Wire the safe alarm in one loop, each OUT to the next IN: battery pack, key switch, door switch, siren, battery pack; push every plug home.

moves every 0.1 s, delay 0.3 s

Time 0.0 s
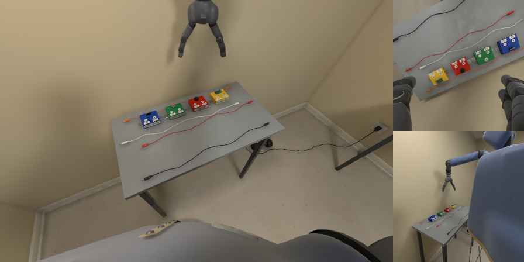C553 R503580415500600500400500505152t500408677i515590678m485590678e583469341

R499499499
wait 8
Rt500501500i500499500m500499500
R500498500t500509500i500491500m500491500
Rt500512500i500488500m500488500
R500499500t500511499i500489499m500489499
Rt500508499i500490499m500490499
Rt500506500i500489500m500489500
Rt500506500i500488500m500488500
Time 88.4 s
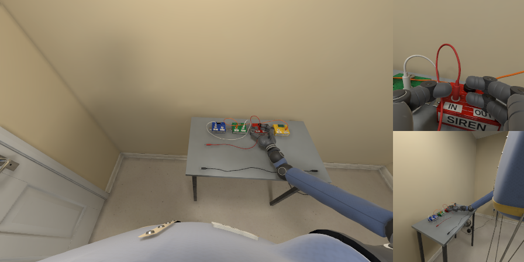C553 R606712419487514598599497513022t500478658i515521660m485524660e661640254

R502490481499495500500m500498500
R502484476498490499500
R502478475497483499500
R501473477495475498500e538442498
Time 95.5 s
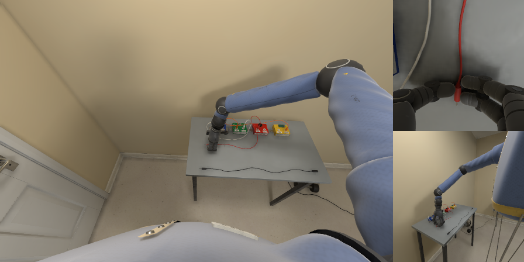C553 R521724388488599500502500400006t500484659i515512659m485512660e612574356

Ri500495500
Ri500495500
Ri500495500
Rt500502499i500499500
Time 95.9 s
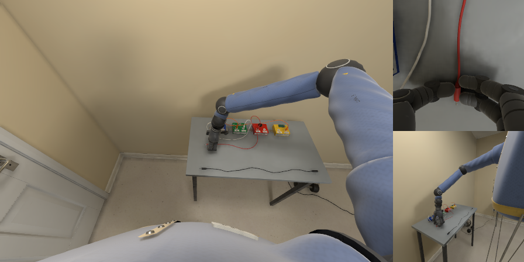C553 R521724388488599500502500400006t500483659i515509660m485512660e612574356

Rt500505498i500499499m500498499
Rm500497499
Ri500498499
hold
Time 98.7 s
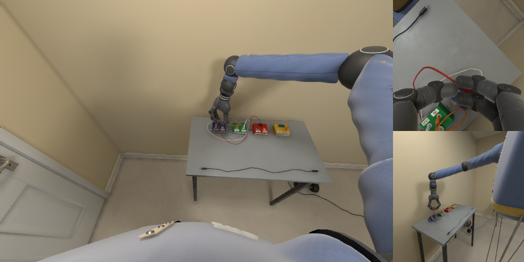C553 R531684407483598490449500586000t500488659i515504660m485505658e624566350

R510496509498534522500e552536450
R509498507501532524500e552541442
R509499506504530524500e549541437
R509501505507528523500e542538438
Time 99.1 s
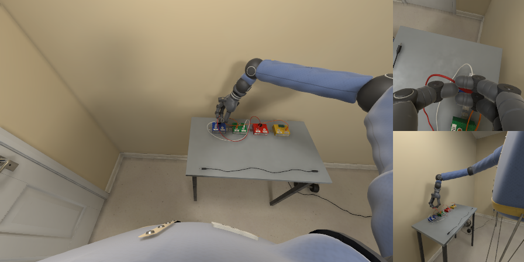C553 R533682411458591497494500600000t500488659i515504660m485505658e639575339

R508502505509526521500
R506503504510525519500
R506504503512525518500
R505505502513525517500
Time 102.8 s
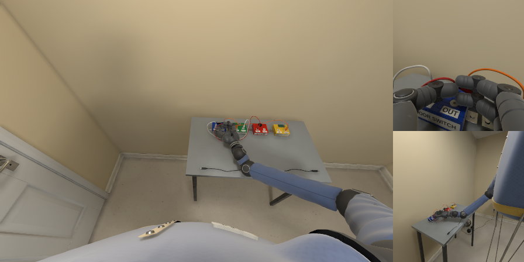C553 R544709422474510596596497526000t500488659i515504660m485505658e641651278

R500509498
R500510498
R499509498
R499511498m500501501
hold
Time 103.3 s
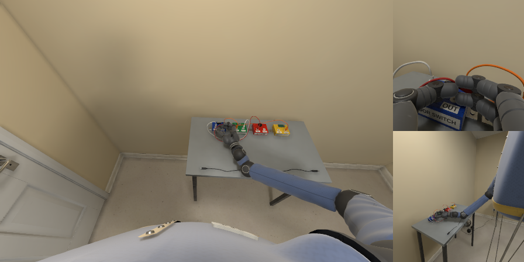C553 R545712422474510596596497526000t500488659i515504660m485505658e640652277

R500512498
hold
hold
R499500499
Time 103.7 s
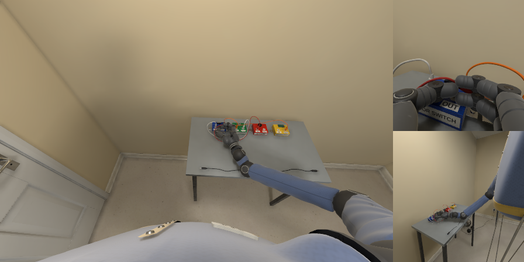C553 R545713423474510596596497526000t500488659i515504660m485505657e640652279

R499500497
Rt500500499i500502499m500504502
Rt500494500i500510500m500511502
Rt500490501i500516500m500515502
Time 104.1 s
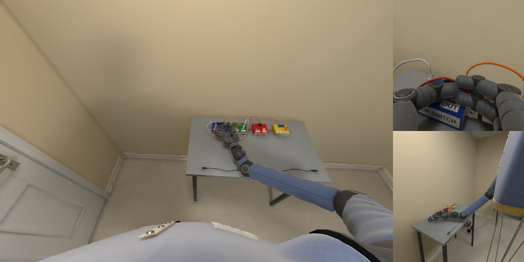C553 R545712423474511596596497526000t500488659i515504660m485505658e640652278

Rt500491500m500515502
Rm500513503
Ri500504500m500511502
Rt500499500m500509502
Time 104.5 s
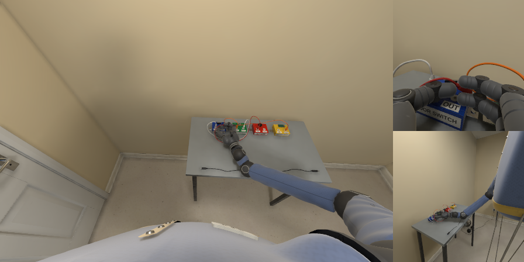C553 R544712422474511596596497526006t500483659i515512660m485511658e640652277

Rm500506502
hold
hold
Rm500502502
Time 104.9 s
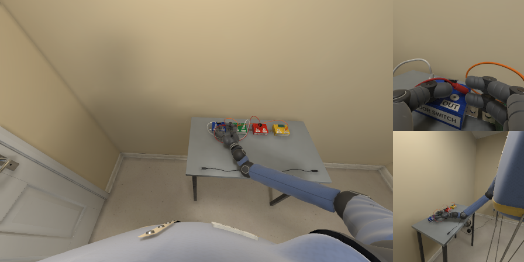C553 R545712422474510596596497526022t500478658i515521660m485524660e640652277

Rm500501502
Rm500500501
Rm500499501
Rm500499501
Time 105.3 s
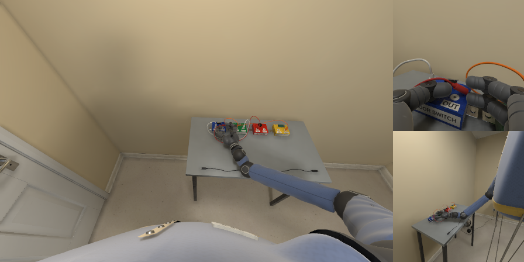C553 R545712422474510596596497526023t500478658i515521660m485524660e640652277

R499498499m500498501
R499496498
R499492497501500500500m500498500
R499489495m500498499
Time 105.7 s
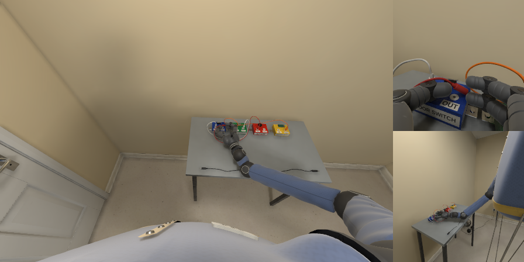C553 R545712422474510596596497526022t500478658i515521660m485524661e640652277

R498488491502499501500
R498489486502498501500m500499499e510493495
R498491481501496501500
R498492478500494501500
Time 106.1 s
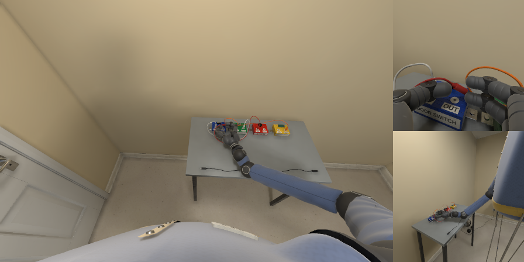C553 R545709420474510596596497526021t500478659i515521660m485521661e641652276

R496495475499491501500
R496496476499489501500
R494497477499487501500e522479497
R494497477499485500500e522476500
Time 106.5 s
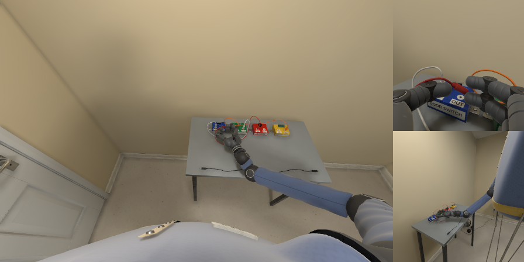C553 R544706412467509594594499533021t500478659i515521660m485521660e646648273

R494498478499484499500e521476501
R493499479499483499500e519477502
R492499480499483499500e516478505
R492499481499483499500t500501500
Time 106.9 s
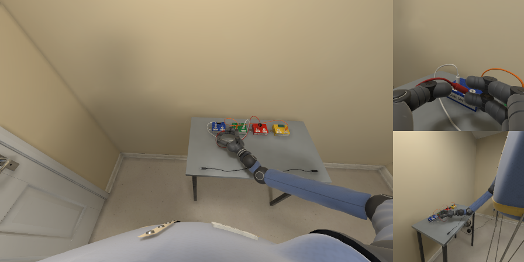C553 R541706401448510585585500552021t500478659i515521660m485521660e657638270

R492499484499484499500
R493500486499485499500
R494499489499488499500
R495500491499490499500
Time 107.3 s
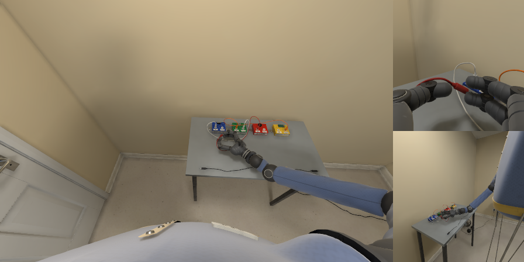C553 R537706392430512570571500571020t500478659i515521660m485521660e663630272

R496499493500492500500t500499500
R497499495500494500500
R498499496
hold
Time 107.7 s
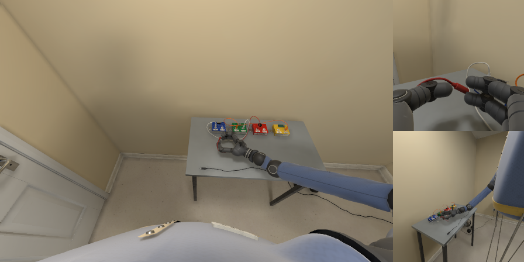C553 R535706388420513559560500580020t500478659i515521660m485521660e665626275

hold
hold
R497501500499498498500
R496504499498497496500
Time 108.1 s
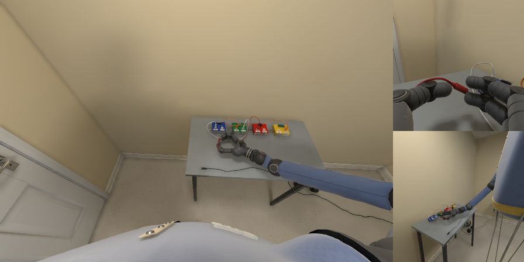C553 R535706387419513557558500582021t500477659i515521660m485521660e665626275

R495507499496496494500
R494509498495496493500
R493510499494494490500e501485519
R492512498492493487500
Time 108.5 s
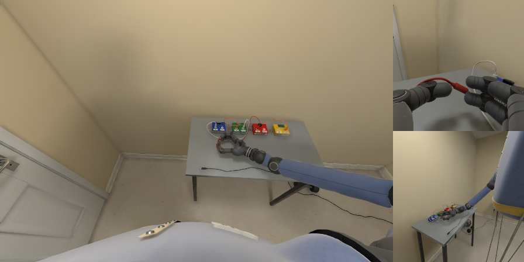C553 R534708387418518554555500583021t500477659i515521660m485521660e665625277

R492510498492492486500
R492510497492492485500
R494507498492492484500
R494506498492492483500
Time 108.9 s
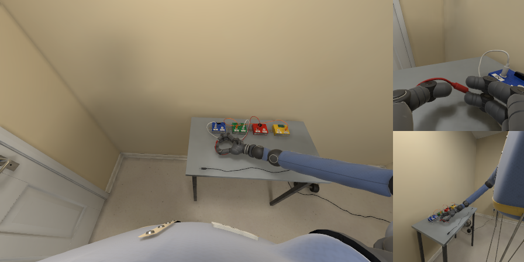C553 R531715386418537543546500589021t500477659i515521660m485521660e665618286

R494504498493491483500e492479534
R494503498493491483500
R496502500494491483500
R496501499494491483500
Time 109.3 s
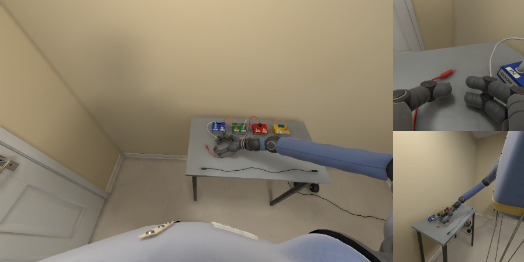C553 R529718385424557531538500593021t500477659i515521660m485521660e664612294

R496500500495491482500
R497500499496490482500
R498499500496490482500e475481540
R498499500496490482500
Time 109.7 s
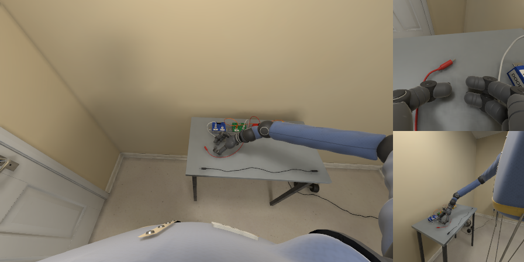C553 R528720384437576517526500597021t500477659i515521660m485521660e659605307

R497499500497489483500
R498499499498488483500
R499499500499488482500e465482538
R499499500499488483500
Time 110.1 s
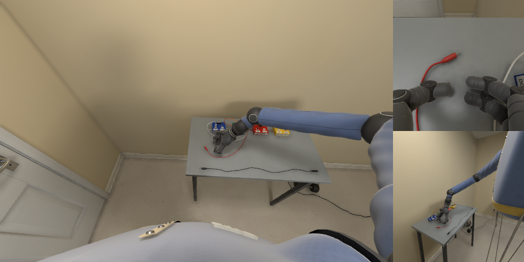C553 R529721384456590505511500599021t500477659i515521660m485521660e649597323

R498499500500490485500
R498499499501491487500
R499499498501493489500
R499499499500495492500
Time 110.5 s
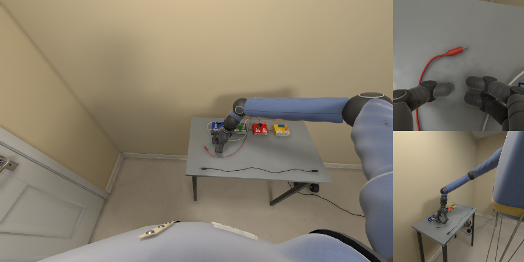C553 R530721384477597499494500600021t500477659i515521660m485521660e636591337

R498499499500497495500
hold
hold
hold
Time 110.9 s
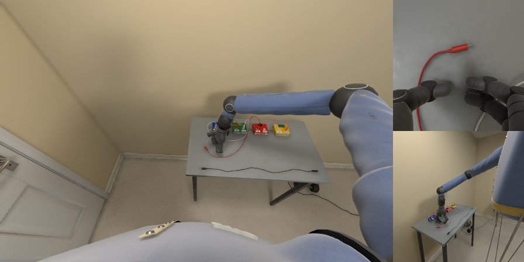C553 R530721384492600498485500599021t500477659i515521660m485521660e626587345

hold
hold
R499499499
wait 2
R499492499500498500500
R498485498500494500500
R495481498501487499500e496484507
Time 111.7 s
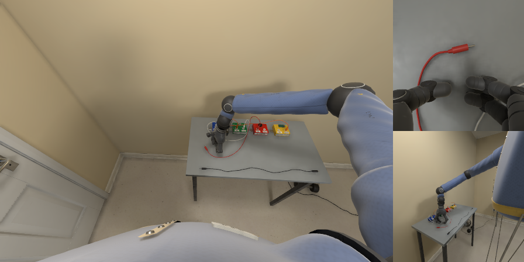C553 R530721384492600498484500599021t500477659i515521660m485521660e625587345

R493480498501480498500
R490482497501474497500
R490486496501470496500
R489489496502467496500e481483514
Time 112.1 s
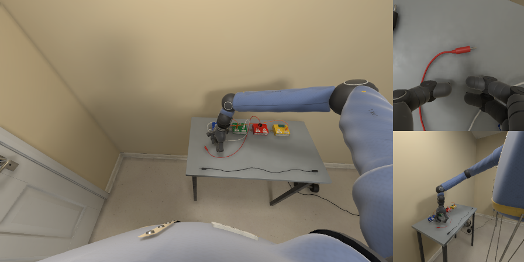C553 R529717383493600498475500597021t500477659i515521660m485521660e625584347

R489491496503467497500e483484512
R489493495503467497500e485487510
R490495495503467498500e486487509
R490497495503467498500
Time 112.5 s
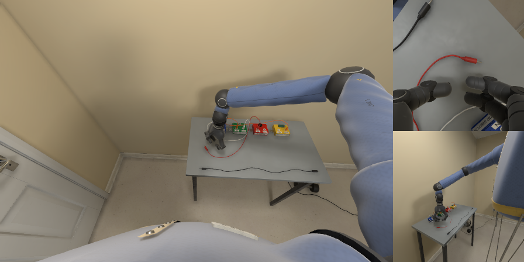C553 R525710382498600499431500573021t500477659i515521660m485521660e616574353

R490497496503468498500
R490499495504467499500
R489500495504467500500e495493503
R490502496504469500500e495493503
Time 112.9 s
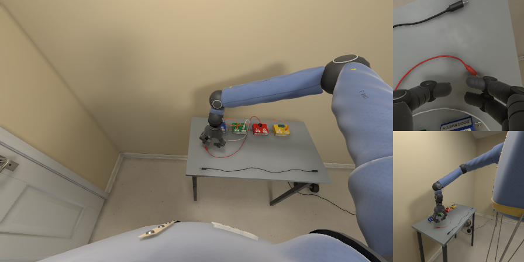C553 R521709380501600504405500531021t500477659i515521660m485521660e611569357

R491503497503471500500e498494502
R493505496503475500500e499497501
R493506497502479501500
R495508497501485501500
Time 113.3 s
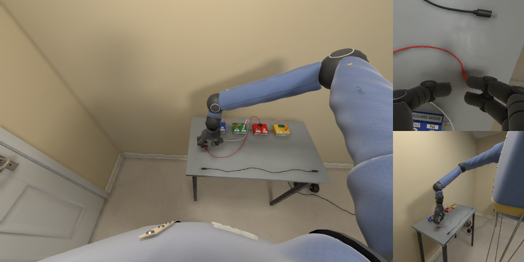C553 R518709379499600509401500490021t500477659i515521660m485521660e609566358

R497508498501491501500
R498505498
hold
R499499499500500500500
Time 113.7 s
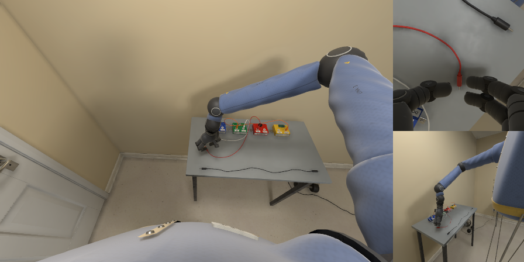C553 R515713378495599511409500459021t500477659i515521660m485521660e608566358

hold
R499499499
R499504499
R498510499
R498514500
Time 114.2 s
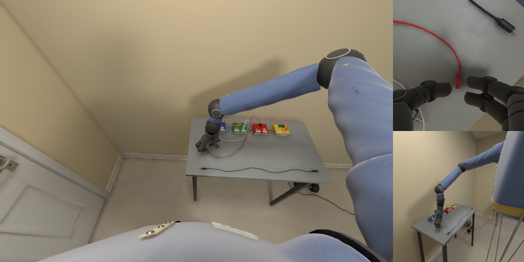C553 R515714378494599511410500456021t500477659i515521660m485521660e608567358

R498515501
R499513500501500499500
R499511499e494507501
R499508499
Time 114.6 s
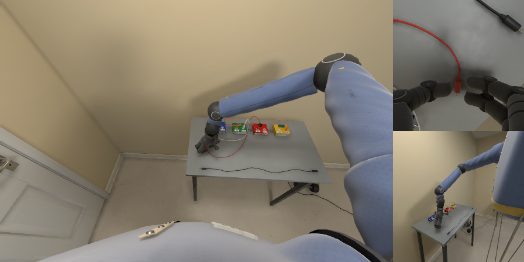C553 R515719379494599511410499456021t500477659i515521660m485521660e607570358

R499505499
hold
hold
Rt500504500i500497501m500495500
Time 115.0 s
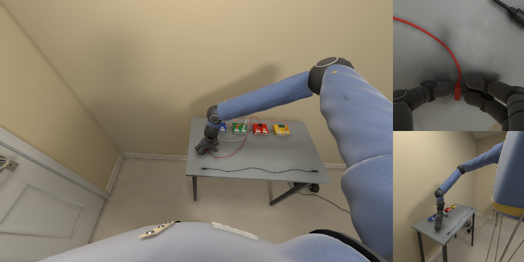C553 R514724378495599511410500456021t500477659i515521660m485521660e605573358

Rt500505500i500496501
Rt500505500m500495500
Rt500504500i500496501m500494500
Rt500503500i500496501m500495500
Rt500503500i500496501m500494500
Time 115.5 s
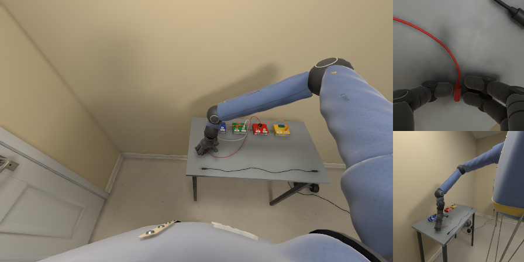C553 R514725379495599511410500456015t500480659i515518659m485518660e605574358

Rt500504500i500496501m500498500
Rt500499500i500496501m500500499
Ri500496500
Ri500495500
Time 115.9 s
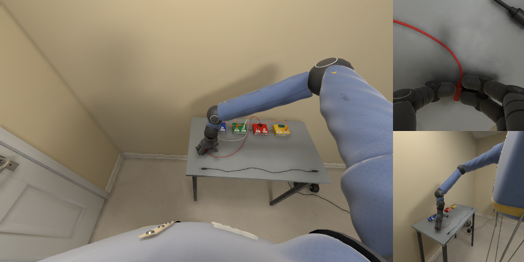C553 R514725379495599511410500456006t500484659i515513659m485512661e605574358

Ri500495500
R500499499
Ri500496500
Ri500495500
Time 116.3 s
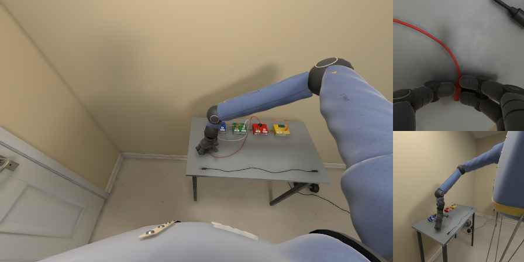C553 R514725379495599511410500456005t500483659i515509659m485512660e605574358

Rt500502499i500499500
Rt500505498i500499499m500498499
Ri500499499m500497499
hold
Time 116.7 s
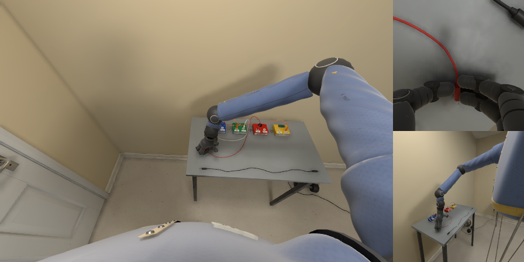C553 R514724378495599511410500456005t500482659i515506660m485512660e605574358

Rt500504498
hold
hold
Rt500510494i500493496m500493496
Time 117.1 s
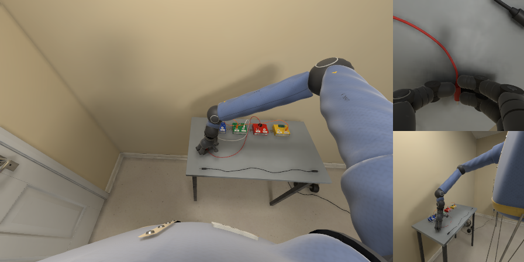C553 R515724379495599511410500456004t500483659i515507660m485512660e605574358

R499499499t500518489i500487492m500486492
R499495499t500525483i500480487m500480487
R500490499t500523484i500481488m500481488
R501482499500503500500t500520486i500483490m500483490
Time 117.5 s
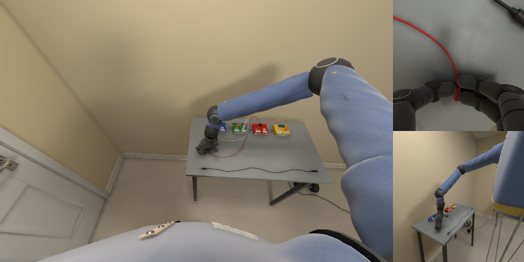C553 R515724378495599511410500456002t500485658i515507660m485512660e605574358

R502474501499507500500t500518488i500485491m500484491
R504466505498514499500e505481501
R507460510497523499500t500519487i500484490m500483491e504478501
R508457517496534499500t500522485i500482489m500481489e506480500
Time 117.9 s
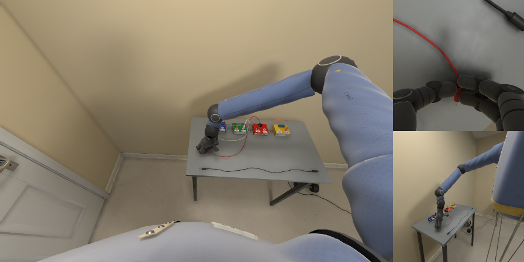C553 R515721378495599511410500457001t500486659i515507660m485512660e607571358

R510458522495542499500t500524483i500480487m500479487e506486499
R510462524494545500500t500525481i500479486m500478486e507490498
R510466525494546501500i500478486e508494497
R509472523493546502500e511499495
